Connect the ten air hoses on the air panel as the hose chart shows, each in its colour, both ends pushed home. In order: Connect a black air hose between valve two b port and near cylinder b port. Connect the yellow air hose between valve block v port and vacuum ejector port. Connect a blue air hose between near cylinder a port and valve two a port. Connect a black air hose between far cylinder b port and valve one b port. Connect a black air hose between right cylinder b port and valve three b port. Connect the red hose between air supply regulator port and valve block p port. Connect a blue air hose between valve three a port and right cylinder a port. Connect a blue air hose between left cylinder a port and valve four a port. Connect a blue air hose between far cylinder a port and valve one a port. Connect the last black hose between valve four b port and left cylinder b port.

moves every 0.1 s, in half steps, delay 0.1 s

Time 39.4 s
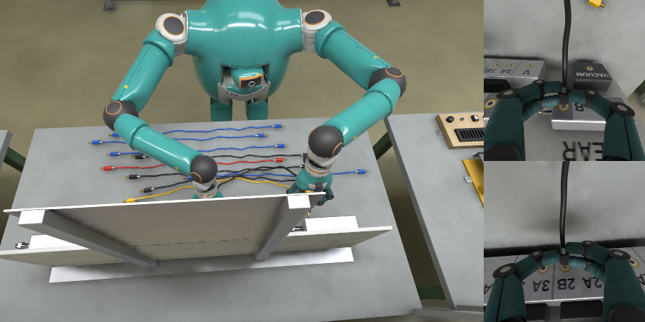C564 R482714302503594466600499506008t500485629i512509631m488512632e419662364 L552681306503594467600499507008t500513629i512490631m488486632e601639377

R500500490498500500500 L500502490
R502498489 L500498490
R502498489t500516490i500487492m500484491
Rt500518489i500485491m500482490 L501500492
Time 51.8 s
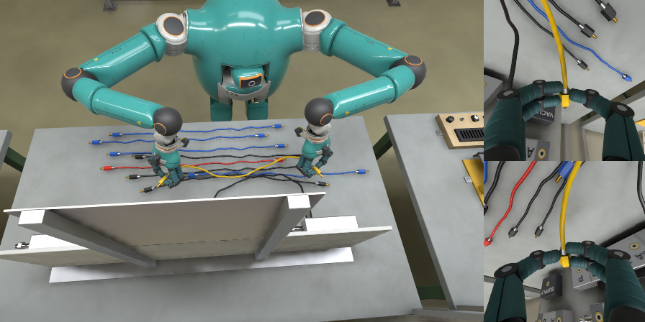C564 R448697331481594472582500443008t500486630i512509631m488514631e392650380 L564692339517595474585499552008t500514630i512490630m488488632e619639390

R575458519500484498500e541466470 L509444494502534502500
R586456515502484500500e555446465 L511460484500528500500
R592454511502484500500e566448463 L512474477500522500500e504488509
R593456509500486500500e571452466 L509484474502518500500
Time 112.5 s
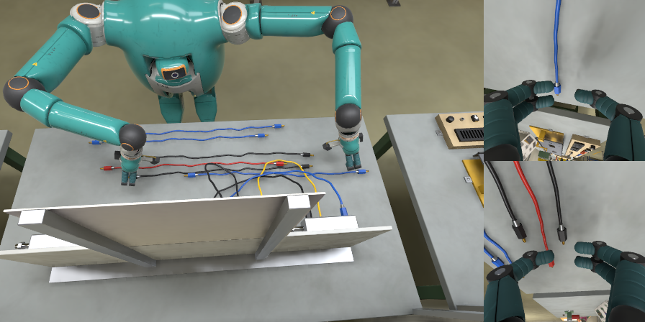C564 R410715344466594498507500400027t500477629i512522630m488522630e361646368 L602713359536592486493517598027t500523629i512478630m488479630e576638438

hold
hold
hold
hold
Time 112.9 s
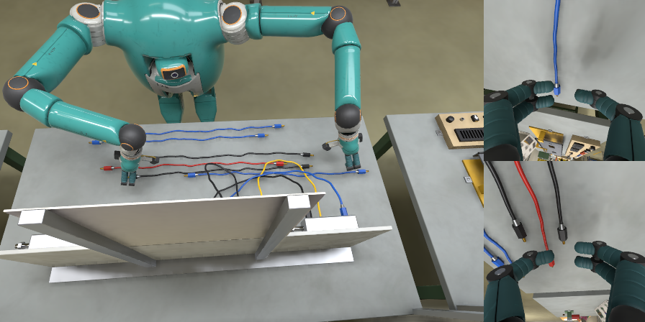C564 R411715344466594498507500400027t500477629i512522630m488522630e360646369 L602714359535593486493517598027t500523629i512478630m488479630e576638438

hold
hold
R502508500
R502516502500498500500
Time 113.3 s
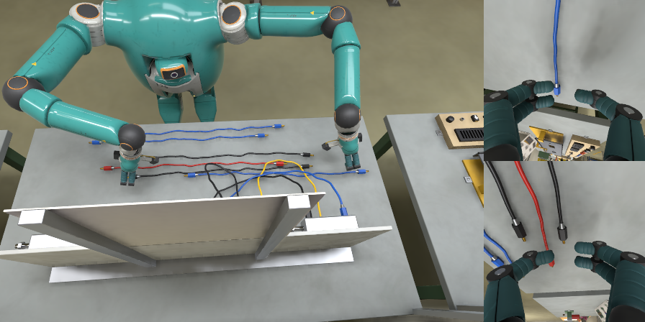C564 R410715344466594498507500400027t500477629i512522630m488522630e360646369 L602713359535593486494517598027t500523629i512478630m488479630e576638438

R503532504500494500500
R505544505500494500500
R503548504500496500500
R502542500
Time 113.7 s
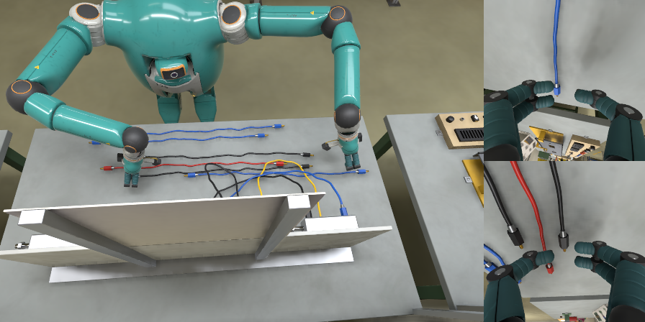C564 R411721345466594497510500401027t500477629i512522630m488522630e361650368 L602713359535593486494517598027t500523629i512478630m488479630e575638438

R500532500
R500520500
R500510500
R500504502500498500500i500500501
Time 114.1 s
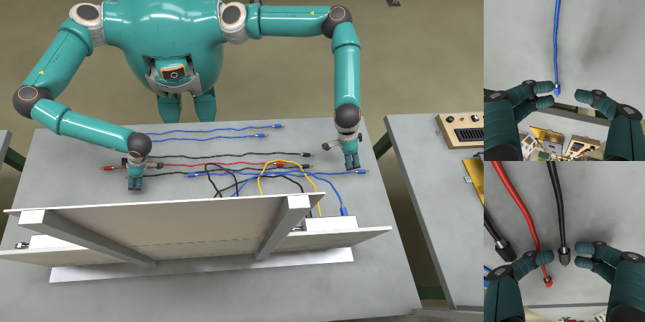C564 R411728345466594496511500401027t500477629i512521630m488522630e362654368 L602713359535593486494517598027t500523629i512478630m488479630e575638438

hold
hold
Rt500505500i500497501m500496500
Ri500496501m500495500
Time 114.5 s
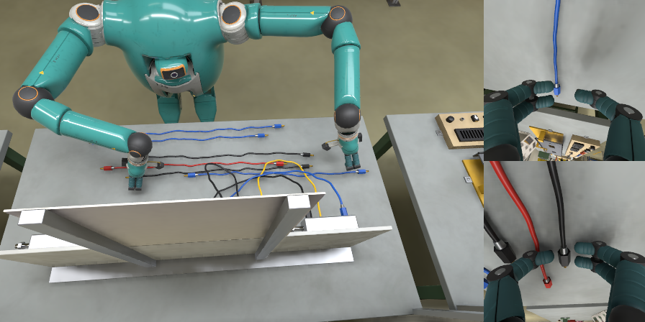C564 R411729345466594496512500401027t500477629i512521629m488521630e362654368 L602713359535593486494517598027t500523629i512478630m488479630e575638438

Rm500495500
Rt500503500i500496501m500495500
Ri500496501m500495500
Rt500503500i500496501m500495500
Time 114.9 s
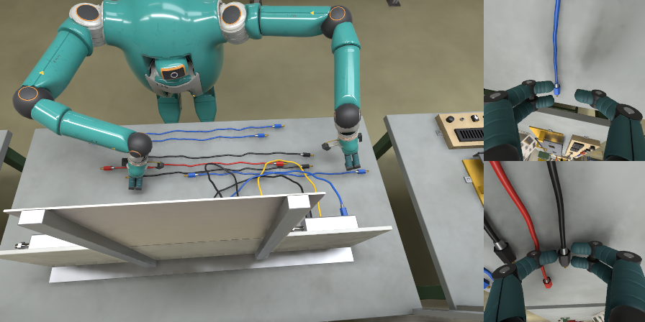C564 R411729345466594496512500401016t500483629i512516629m488515630e362654368 L602713359535593486494517598027t500523629i512478630m488479630e576638438

Rt500503500i500496501m500495500
Rt500499500i500496501m500501500
Ri500496501m500501499
Rt500500499i500501501m500498499
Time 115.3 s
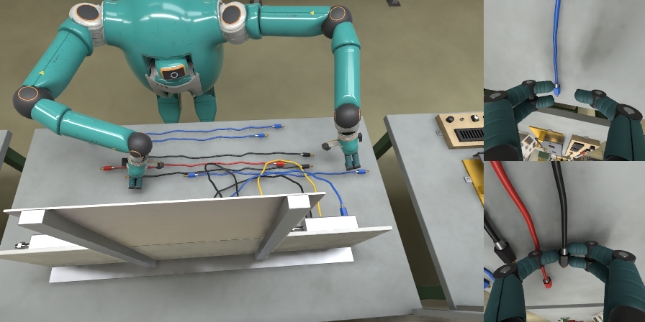C564 R411729345466594496512500401012t500483630i512512630m488513631e362654368 L602713359535593486494517598027t500523629i512478630m488479630e575638438

Rt500509496i500497499m500492497
Rt500516491i500492496m500487494
Rt500519488i500488493m500484491
R500502500i500486492m500482489
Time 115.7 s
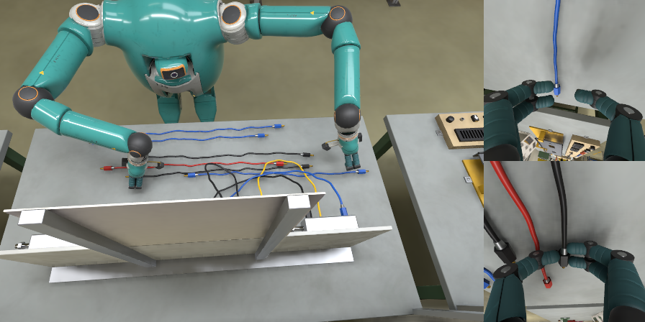C564 R411729345466594496512500401009t500485629i512511629m488513631e362654368 L602713359535593486494517598027t500523629i512478630m488479630e575638438

Rt500519487
Rt500517488i500488493m500483490
Rt500518488i500487493m500482490
Ri500488494m500483491
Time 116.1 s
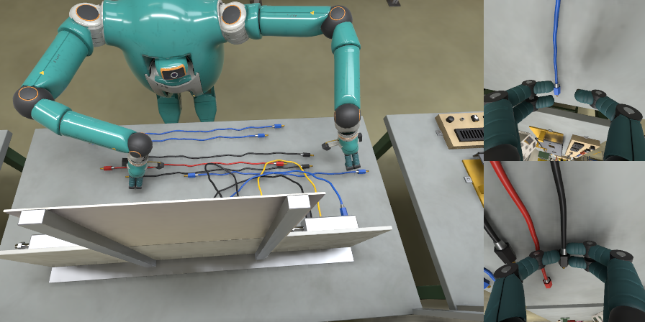C564 R411729345466594496512500401008t500486629i512510629m488513631e362654368 L602713359535593486494517598027t500523629i512478630m488479630e575638438

R502494500t500519487i500487493m500482490
R508484501i500486492m500481489
R527474503t500518488i500487493m500482490
R548474505t500515491i500490495m500485492
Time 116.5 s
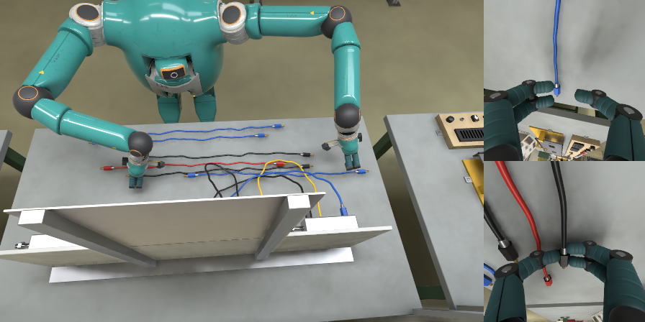C564 R413726345466594496512500401008t500486630i512510630m488513632e362653368 L602713359535593486494517598027t500523629i512478630m488479630e576638438

R564484506e557492491
R576494506e570498491
R581498507e574504494
R581500507e575508498
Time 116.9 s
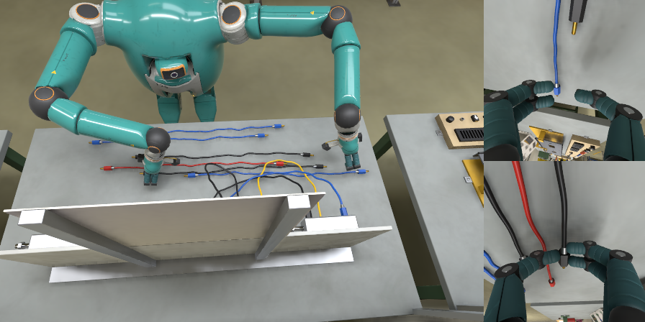C564 R427724346466594496512500401008t500486630i512510630m488513632e374652366 L602713359535593486493517598027t500523629i512478630m488479630e576638438

R581498507e576506502
R579502508e574508507
R566500506e565506508
R552500505e550504509
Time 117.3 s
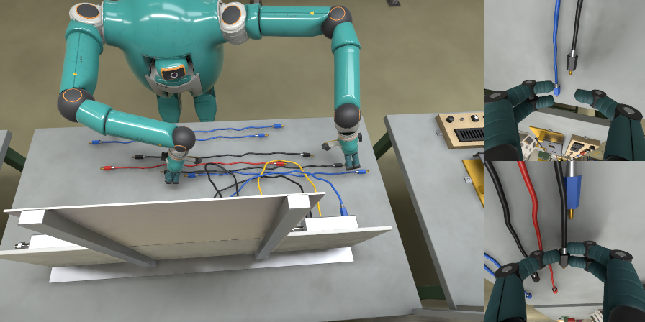C564 R445723348466594496512500401008t500486630i512510630m488513632e391654366 L602713359535593486494517598027t500523629i512478630m488479630e576638438

R531502504
R513500502500500498500
R498500498
R487500498
